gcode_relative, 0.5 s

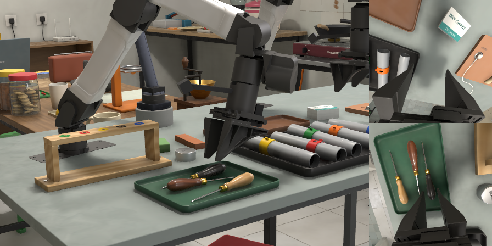R 435 -232 48, 0 -31 -95, -99 14 -4, 31. L 396 297 107, 0 3 -100, 1 100 3, 75. Camera 1217 -1056 370, -70 67 -22, 70 72 -3

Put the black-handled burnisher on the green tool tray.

T1 G91 G1 X1.4 Y-0.9 Z61.6 A0.5 B-2.6 C0.1 S75.0
